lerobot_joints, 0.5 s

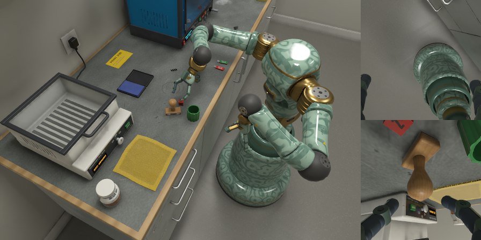R joints 107 39 -79 109 68 -76 -38, 503 -55 939, 63 23 -74, -35 94 0, 37, tips 0 -25 96, 0 23 96. L joints 100 56 -64 118 103 -113 154, 363 188 917, 0 0 -100, 0 -100 0, 83, tips 0 50 96, 0 -49 97. Torso joints 211. Camera 699 570 1629, -19 -58 -79, -95 32 -1
{"right_j1.pos": 107.4, "right_j2.pos": 38.9, "right_j3.pos": -78.6, "right_j4.pos": 109.1, "right_j5.pos": 67.7, "right_j6.pos": -76.4, "right_j7.pos": -38.2, "right_grip.pos": 45, "right_thumb_x.pos": 0.0, "right_thumb_y.pos": -25.1, "right_thumb_z.pos": 96.1, "right_index_x.pos": 0.0, "right_index_y.pos": 23.0, "right_index_z.pos": 96.4, "left_j1.pos": 100.4, "left_j2.pos": 56.4, "left_j3.pos": -63.5, "left_j4.pos": 117.7, "left_j5.pos": 102.9, "left_j6.pos": -113.3, "left_j7.pos": 154.0, "left_grip.pos": 100, "left_thumb_x.pos": 0.0, "left_thumb_y.pos": 49.6, "left_thumb_z.pos": 96.4, "left_index_x.pos": 0.0, "left_index_y.pos": -49.3, "left_index_z.pos": 96.7, "t1.pos": 211.2}

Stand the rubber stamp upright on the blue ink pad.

{"right_j1.pos": 103.9, "right_j2.pos": 36.0, "right_j3.pos": -80.5, "right_j4.pos": 104.0, "right_j5.pos": 63.8, "right_j6.pos": -72.5, "right_j7.pos": -39.6, "right_grip.pos": 16, "right_thumb_x.pos": 0.0, "right_thumb_y.pos": -16.2, "right_thumb_z.pos": 97.0, "right_index_x.pos": 0.0, "right_index_y.pos": 14.2, "right_index_z.pos": 97.1, "left_j1.pos": 100.4, "left_j2.pos": 56.4, "left_j3.pos": -63.5, "left_j4.pos": 117.7, "left_j5.pos": 102.9, "left_j6.pos": -113.3, "left_j7.pos": 154.0, "left_grip.pos": 100, "left_thumb_x.pos": 0.0, "left_thumb_y.pos": 49.6, "left_thumb_z.pos": 96.4, "left_index_x.pos": 0.0, "left_index_y.pos": -49.3, "left_index_z.pos": 96.7, "t1.pos": 211.2}
